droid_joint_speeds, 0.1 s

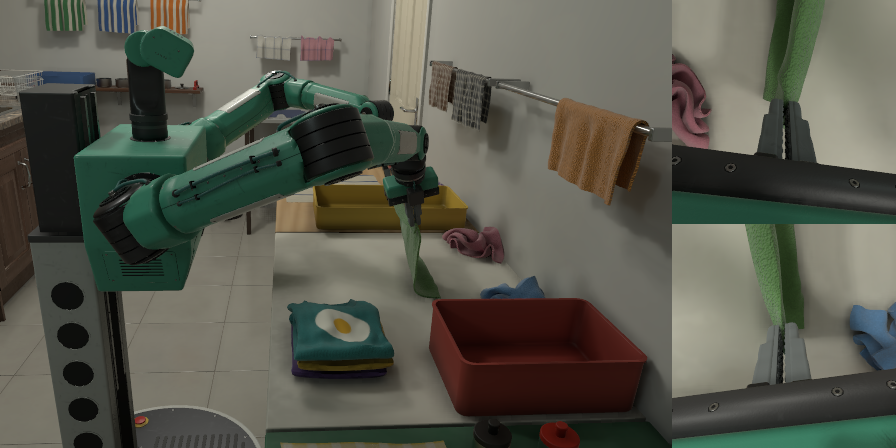R joints 121 26 -113 97 -68 55 -28, 626 -24 190, 23 34 -91, 97 1 25, 4. L joints 121 47 -114 102 -68 61 -44, 627 193 191, 24 -33 -91, -97 0 -26, 4. Torso joints 503. Base. Camera 315 -1192 610, 11 93 -34, 99 -10 3

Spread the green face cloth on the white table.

[0.00, -0.08, 0.14, -0.40, 0.04, 0.12, -0.29, 0.97, 0.01, -0.12, 0.13, -0.35, 0.04, 0.05, -0.20, 0.96, -0.001, 0.000, 0.000, 0.00]
